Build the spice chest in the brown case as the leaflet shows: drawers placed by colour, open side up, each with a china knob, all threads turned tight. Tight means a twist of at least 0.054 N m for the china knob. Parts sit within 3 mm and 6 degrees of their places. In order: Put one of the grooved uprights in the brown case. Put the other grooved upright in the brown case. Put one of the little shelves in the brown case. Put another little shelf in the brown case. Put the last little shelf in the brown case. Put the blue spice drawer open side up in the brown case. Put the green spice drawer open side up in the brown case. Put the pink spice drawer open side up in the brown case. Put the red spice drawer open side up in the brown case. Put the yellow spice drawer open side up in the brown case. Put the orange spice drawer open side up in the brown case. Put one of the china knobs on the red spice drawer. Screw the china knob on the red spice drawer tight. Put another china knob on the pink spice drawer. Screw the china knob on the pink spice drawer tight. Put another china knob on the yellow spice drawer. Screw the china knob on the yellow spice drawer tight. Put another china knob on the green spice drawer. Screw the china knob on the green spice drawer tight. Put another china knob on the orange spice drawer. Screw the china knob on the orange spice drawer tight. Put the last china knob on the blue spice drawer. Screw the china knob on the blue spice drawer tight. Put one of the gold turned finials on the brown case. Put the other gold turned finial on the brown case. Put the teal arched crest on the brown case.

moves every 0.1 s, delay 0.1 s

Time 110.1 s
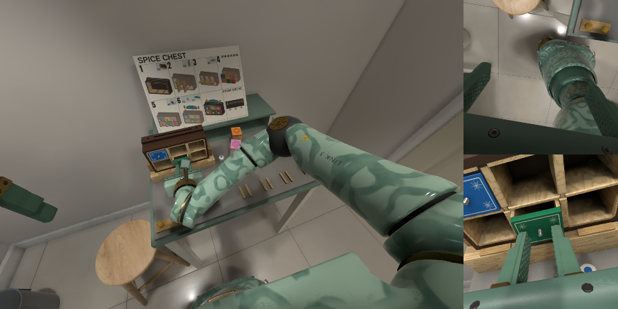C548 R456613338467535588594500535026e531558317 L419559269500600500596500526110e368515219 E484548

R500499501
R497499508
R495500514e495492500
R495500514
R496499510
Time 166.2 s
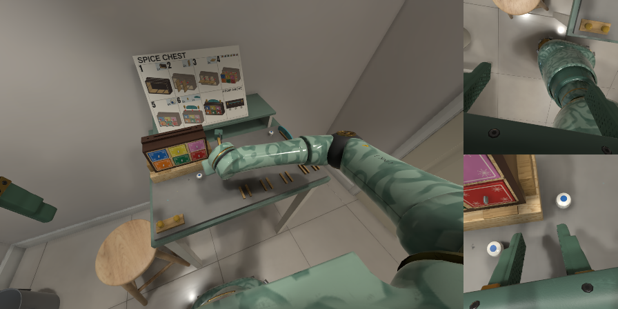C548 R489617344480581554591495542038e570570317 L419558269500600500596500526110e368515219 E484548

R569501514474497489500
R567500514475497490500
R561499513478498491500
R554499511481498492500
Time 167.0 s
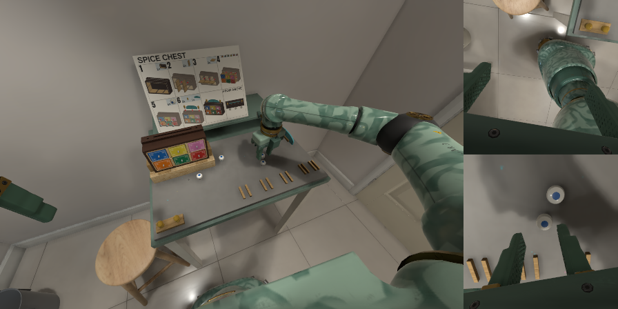C548 R533617353500600501587500550038e594555314 L419558269500600500596500526110e368515219 E484548

hold
hold
R500515500500499500500
R500528499
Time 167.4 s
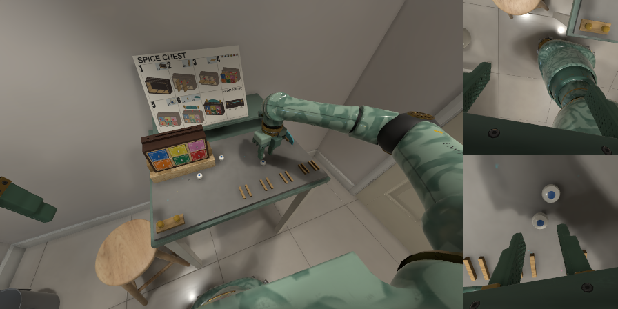C548 R534617353500600500587500550038e595555314 L419558269500600500596500526110e368515219 E484548

R500530499
R500523500501500500500
R500513500
R501505499
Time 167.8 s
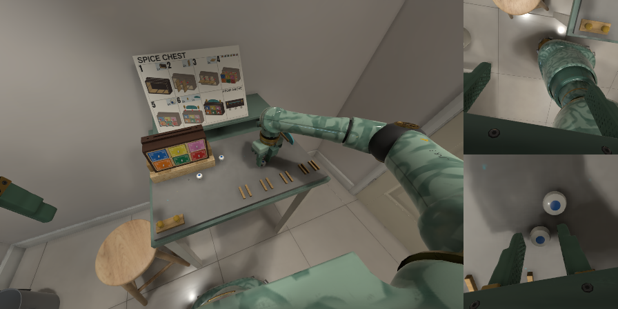C548 R534629353500600500586500551038e593560313 L419558269500600500596500526110e368515219 E484548

hold
hold
R500499500
R500499500500500500462
hold
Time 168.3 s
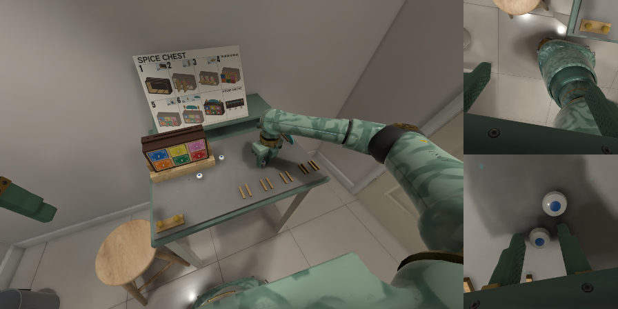C548 R534629353500600500586500551038e593561313 L419558269500600500596500526110e368515219 E484548

hold
hold
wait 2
R499491500502497500500
R496484499505494501500
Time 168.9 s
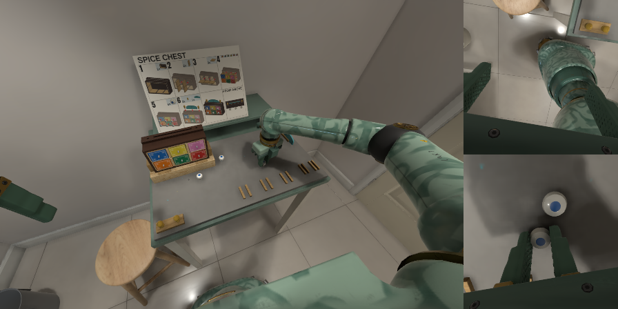C548 R534629353500600500586500551022e593561313 L419558269500600500596500526110e368515219 E484548

R489484497510487503500
R481488496514481503500
R475491494518477502500
R472493494520475502500
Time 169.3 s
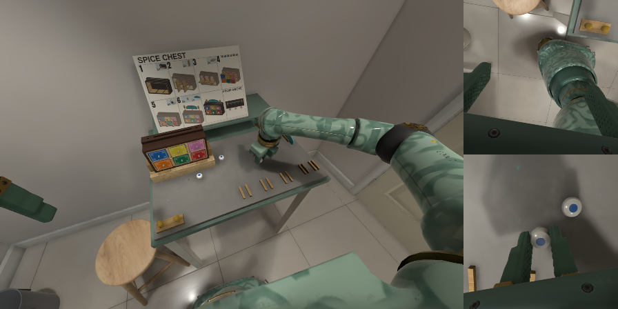C548 R529623352496599514576494565022e595560312 L419558269500600500596500526110e368515219 E484548

R471494493522474500500
R471495493523475499500
R471496494523477497500
R471496494523477495500
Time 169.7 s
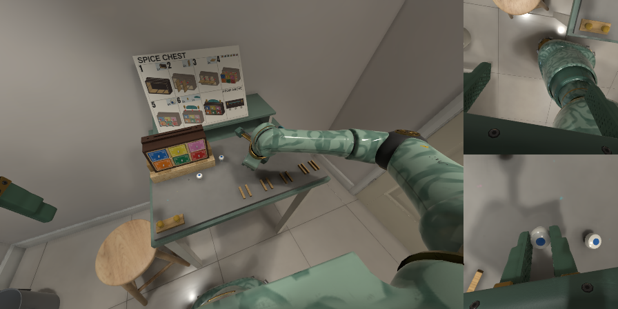C548 R516621349484589543544467583022e595564311 L419558269500600500596500526110e368515219 E484548

R472495494524478493500
R472495494525480492500
R472495494526481491500
R472495494526482490500
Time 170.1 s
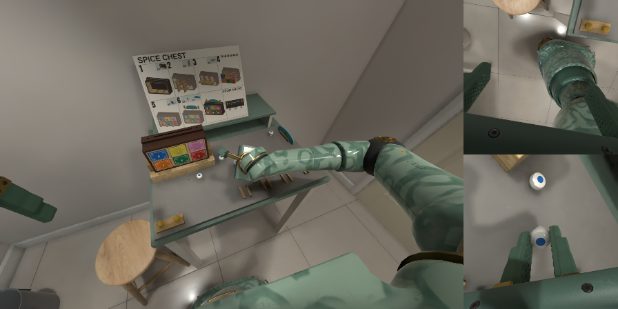C548 R503619347476571566513435575022e590569311 L419558269500600500596500526110e368515219 E484548

R472494495526484488500
R471494495527485487500
R471494494528487486500
R470493494528489485500
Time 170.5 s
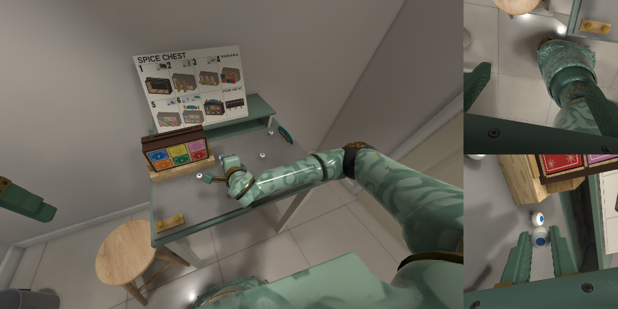C548 R491617345469547583484412544022e580575312 L419558269500600500596500526110e368515219 E484548

R470493494528491485500
R470494494527493485500
R472494496525495485500
R475494498523496486500
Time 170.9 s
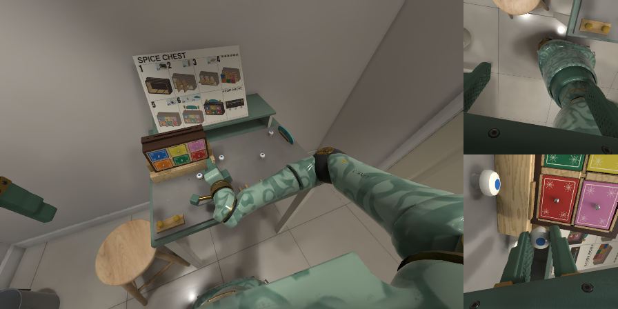C548 R480615343466522591463408508022e565580313 L419558269500600500596500526110e368515219 E484548

R482495500518498489500
R488497502513499492500
R495498502507500496500
hold
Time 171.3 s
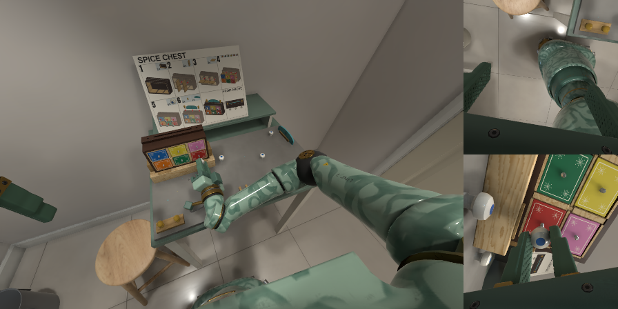C548 R471613343464500593447418480022e554581312 L419558269500600500596500526110e368515219 E484548

hold
R500500500
R500500500
R500500501
R500499503499500499500
R499498505
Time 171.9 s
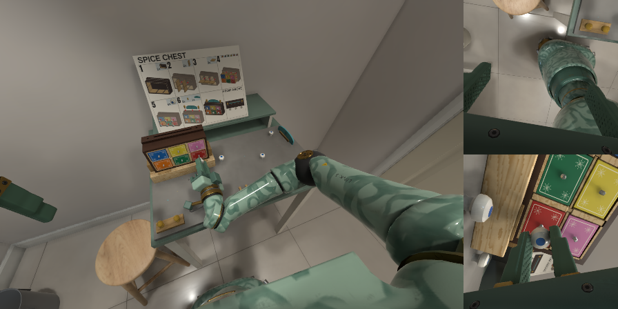C548 R471613344464500593447418480022e553581312 L419558269500600500596500526110e368515219 E484548

R497499507
R497499507
R497499507
R498499505
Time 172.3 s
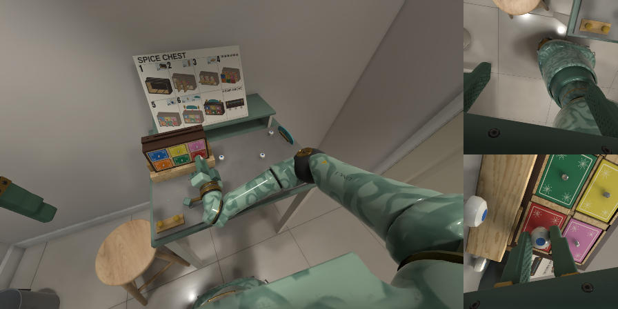C548 R470612347464501593446418481022e552580312 L419558269500600500596500526110e368515219 E484548

hold
hold
hold
R500500501492500521506e503506497
R500501501484501542500
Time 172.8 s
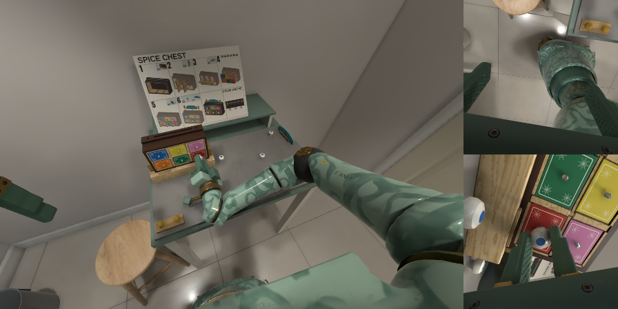C548 R470612347464501593446418480022e552579313 L419558269500600500596500526110e368515219 E484548

R500501501480501551500
R501501501480500551500
R500501501480500551500
R500501501480500552500e508517486
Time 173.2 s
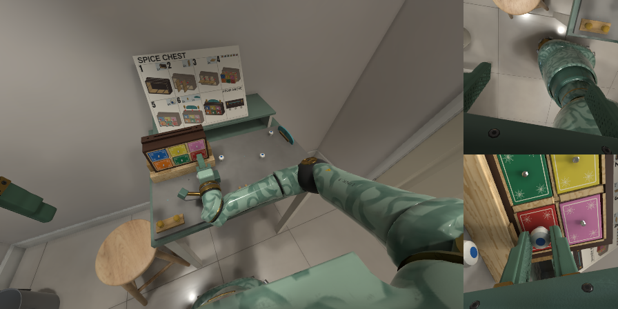C548 R470612348464501593510401505022e556586308 L419558269500600500596500526110e368515219 E484548

R500501500481500551500
R500501500480501551500
R500501500480501551500e504516484
R500501500480500552500
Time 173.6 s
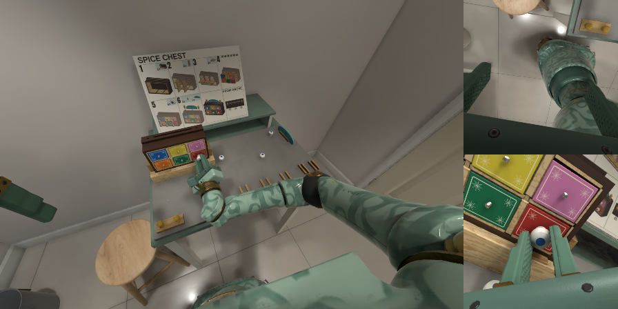C548 R470612347464501593574439529022e559594302 L419558269500600500596500526110e368515219 E484548

R500501500480500552500
R500501500480501552500
R500501500480501551500e501514482
R500501500480501551500
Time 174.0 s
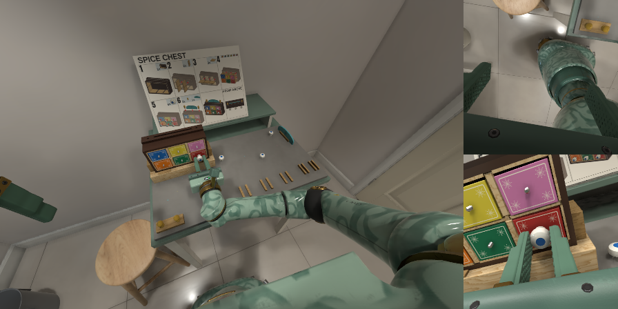C548 R469612348464500593592516535022e560600294 L419558269500600500596500526110e368515219 E484548

R501501500480501551500
R501501500480501551500e499512482
R501502500480501551500
R500502499479500551500
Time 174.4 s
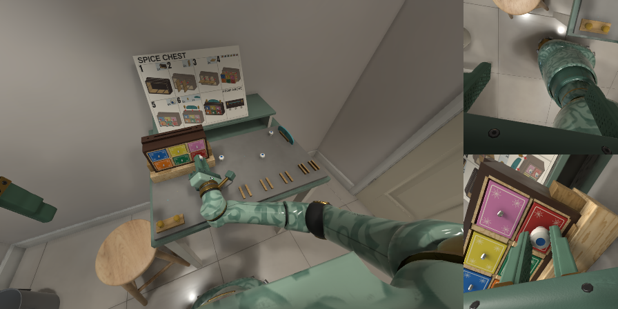C548 R469612348464500593553582520022e561605287 L419558269500600500596500526110e368515219 E484548

R501502499479500551500
R501502499480501548500e496509481
R501502499487501531500
R501502500495500511510
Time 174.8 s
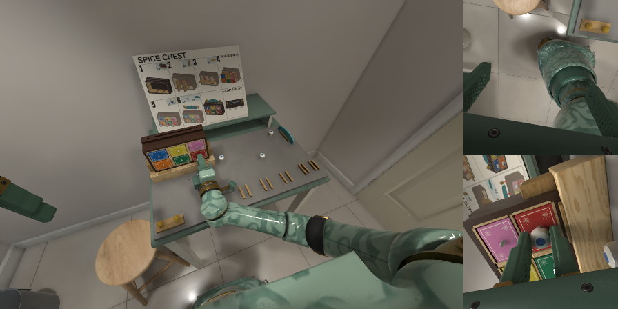C548 R469612348464500593482598493022e559610279 L419558269500600500596500526110e368515219 E484548

R500502500498500501509
hold
hold
R500500499500500500500
